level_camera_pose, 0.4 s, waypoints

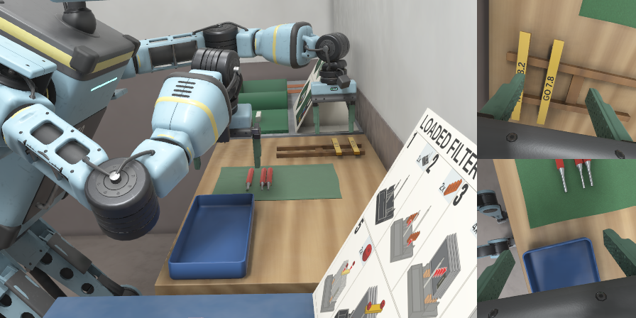R -41 314 1091, 3 94 35, 100 1 -10, 110. L 228 342 1440, 0 100 0, -100 0 8, 76. Base. Camera 413, -2 27 96, 100 6 0
R490579523503594535600501490110 L557585610500600500400500508076 B500500500

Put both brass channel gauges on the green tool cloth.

L565585616501600500400502508076
